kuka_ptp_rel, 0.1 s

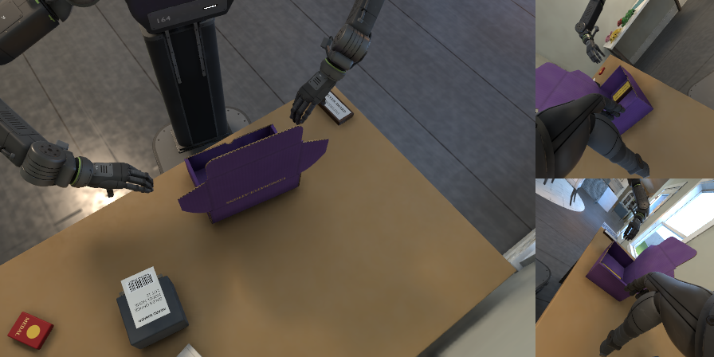R joints 34 75 -47 107 117 -55 -73, 434 -267 142, 13 16 -98, 12 98 17, 81, tips 13 -9 104, 18 87 105, 3 87 105, -11 88 102, -23 87 86. L joints 56 81 -78 126 97 -41 -48, 374 219 126, 11 -2 -99, -17 98 -4, 81, tips 12 8 104, 18 -87 105, 3 -87 105, -10 -88 102, -24 -86 87. Torso joints 737. Base. Camera 970 -151 1038, -43 19 -88, 38 92 1

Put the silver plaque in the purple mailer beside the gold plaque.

L: PTP_REL {A1 -1.22, A2 3.62, A3 -0.44, A4 -0.26, A5 3.75, A6 0.70, A7 -5.46}
